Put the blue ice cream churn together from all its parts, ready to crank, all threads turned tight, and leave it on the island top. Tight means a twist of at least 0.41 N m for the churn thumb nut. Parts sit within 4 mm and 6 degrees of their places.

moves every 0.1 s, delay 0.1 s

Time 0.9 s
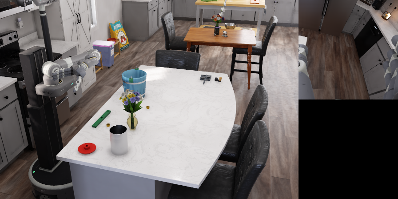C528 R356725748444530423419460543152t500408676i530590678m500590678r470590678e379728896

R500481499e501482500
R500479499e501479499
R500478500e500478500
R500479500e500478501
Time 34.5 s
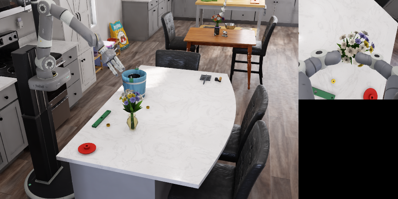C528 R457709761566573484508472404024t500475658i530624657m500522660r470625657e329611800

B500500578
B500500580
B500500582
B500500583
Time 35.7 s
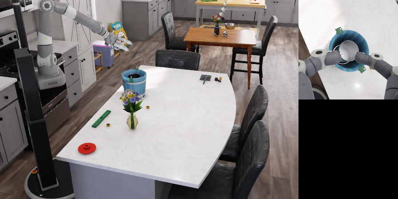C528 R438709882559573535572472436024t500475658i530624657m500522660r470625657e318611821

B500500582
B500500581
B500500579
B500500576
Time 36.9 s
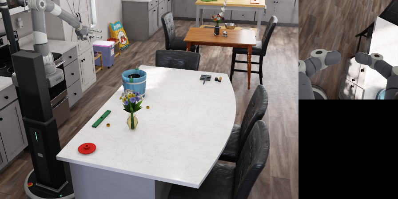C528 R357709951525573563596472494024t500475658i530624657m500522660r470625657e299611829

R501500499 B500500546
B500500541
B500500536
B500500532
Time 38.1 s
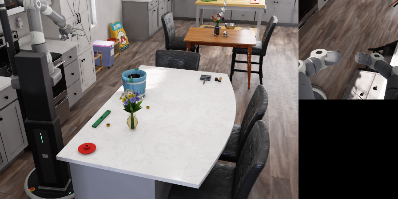C528 R320709960509573568595472517024t500475658i530624657m500522660r470625657e293611829

B509500498
B513500498
B516500497
B519500497
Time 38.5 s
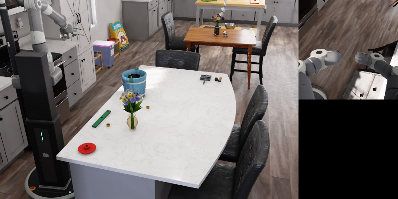C528 R321709964510573568595472516024t500475658i530624657m500522660r470625657e294611835

B523500496
B527500496
B530500495
B533500495
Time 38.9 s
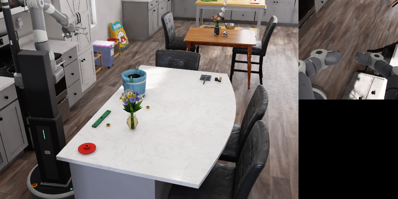C528 R325709975510573567595472515024t500475658i530624657m500522660r470625657e296611846

R500500500 B536500494
B539500494
B542500494
B545500493
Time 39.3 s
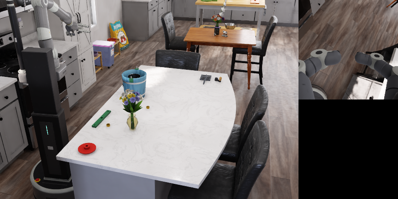C528 R330709990511573567595472514024t500475658i530624657m500522660r470625657e299611863

B548500492
B550500492
B553500492
B556499491
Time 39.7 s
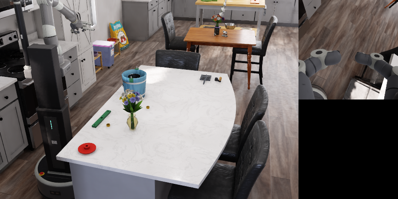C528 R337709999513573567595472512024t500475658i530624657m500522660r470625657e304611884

B558499491
B560499492
B562500492
B564499491
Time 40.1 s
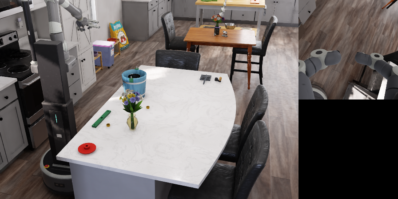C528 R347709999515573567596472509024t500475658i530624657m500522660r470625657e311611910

B566499490
B568499491
B569499491
B570499490
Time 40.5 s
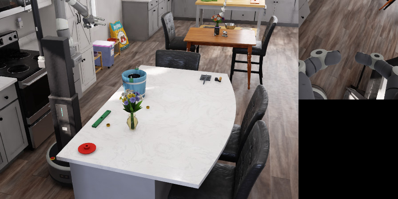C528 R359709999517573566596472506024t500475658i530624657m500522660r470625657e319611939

B572499491
B573499490
B574499490
B574499490
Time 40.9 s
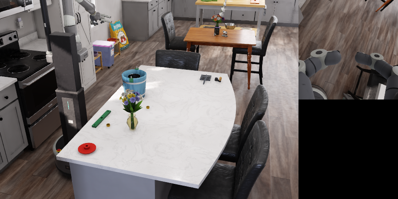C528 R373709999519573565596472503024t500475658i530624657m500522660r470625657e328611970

B575499490
B575499490
B575499490
B575499489
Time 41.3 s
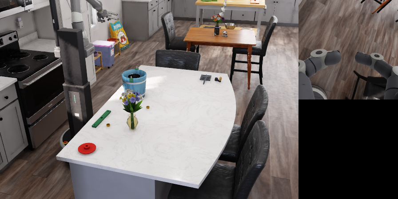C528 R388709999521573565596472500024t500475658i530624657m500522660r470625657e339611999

B575499489
B575499490
B575500490
B574500490
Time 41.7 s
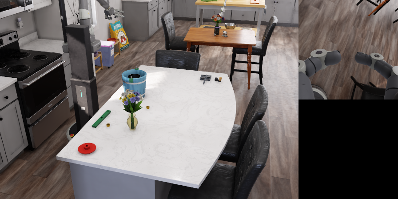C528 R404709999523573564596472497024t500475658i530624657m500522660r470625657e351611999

B573499488
B572499488
B571499490
B569499490
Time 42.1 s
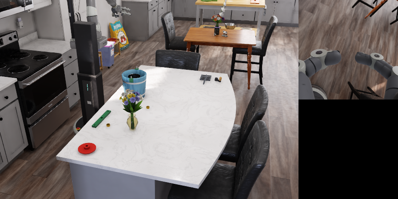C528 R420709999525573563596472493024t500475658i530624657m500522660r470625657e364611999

B568499490
B567500492
B565500492
B563499490
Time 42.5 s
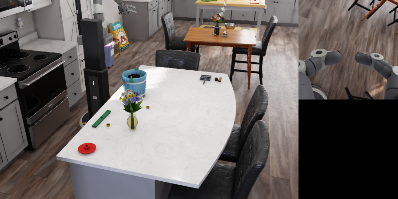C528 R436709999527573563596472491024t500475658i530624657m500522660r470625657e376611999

B561499489
B559500492
B556500493
B554500491
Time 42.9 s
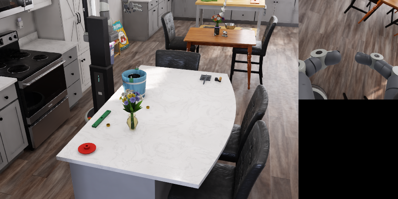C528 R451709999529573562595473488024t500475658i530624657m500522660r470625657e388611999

B552499491
B549500492
B546500495
B543500494
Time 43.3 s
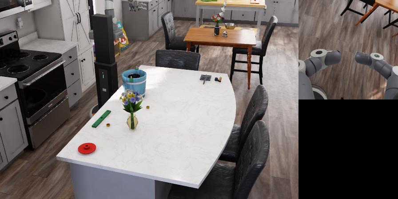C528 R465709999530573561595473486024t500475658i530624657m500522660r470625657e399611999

B540500493
B537500494
B534500495
B531500495
